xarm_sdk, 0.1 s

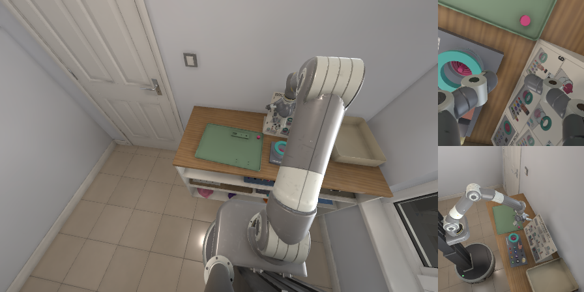R 670 -104 1061, 4 1 -100, 98 19 4, 33, tips 0 -29 176, 30 124 157, 0 27 178, -30 122 159. Base. Camera 10 166 1723, 56 7 -83, 13 -99 0
arm.set_servo_cartesian([669.6, -104.0, 1061.4, 177.6, -0.3, 101.2])
arm.set_gripper_position(183)
arm.move_thumb(0.0, -29.1, 175.9)
arm.move_index(30.3, 124.5, 156.7)
arm.move_middle(0.0, 27.0, 177.9)
arm.move_ring(-30.3, 122.2, 159.3)
base.move(0.0, 0.0, 0.0)

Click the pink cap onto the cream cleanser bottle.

arm.set_servo_cartesian([683.4, -65.5, 1029.5, 177.6, -0.3, 105.7])
arm.move_thumb(0.0, -29.6, 176.0)
arm.move_index(30.3, 123.8, 157.5)
arm.move_middle(0.0, 27.6, 177.9)
arm.move_ring(-30.3, 124.9, 156.7)
base.move(0.1, 0.0, 0.0)
